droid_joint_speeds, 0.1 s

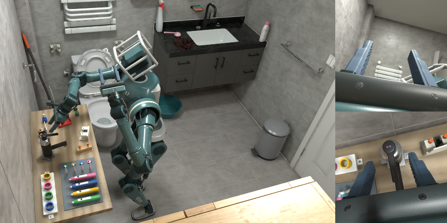R joints 88 -3 -75 78 -131 95 73, 555 87 218, 60 0 -80, 1 -100 1, 56. L joints 50 69 9 125 -5 24 -31, 251 227 647, 7 -78 62, -100 -5 4, 60. Torso joints 411. Base. Camera 467 1479 1492, -30 -70 -65, -94 33 9

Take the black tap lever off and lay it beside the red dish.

[-0.05, -0.04, -0.05, -0.14, -0.05, -0.12, -0.05, 0.49, 0.00, 0.00, -0.01, 0.00, 0.00, 0.00, 0.00, 0.45, 0.000, 0.000, 0.000, 0.00]
